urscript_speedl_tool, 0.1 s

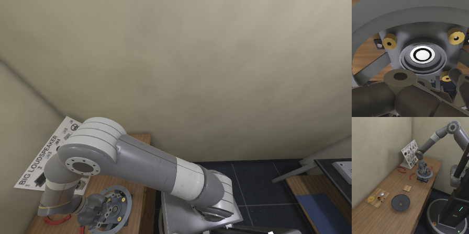R -326 783 27, 38 92 -10, 14 5 99, 17, tips 0 30 123, 30 -53 61, 0 70 182, -30 -55 58. Base. Camera 864, 0 76 66, 100 0 0

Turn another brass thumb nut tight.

speedl(in_tool([-0.026, -0.004, 0.029, 0.00, 0.00, 0.00]), a=5)
rq_move(227)
set_thumb([0.000, 0.000, 0.000])
set_index([0.000, 0.000, 0.000])
set_middle([0.000, 0.000, 0.000])
set_ring([0.000, 0.000, 0.000])
set_base([0.000, 0.000, 0.00])
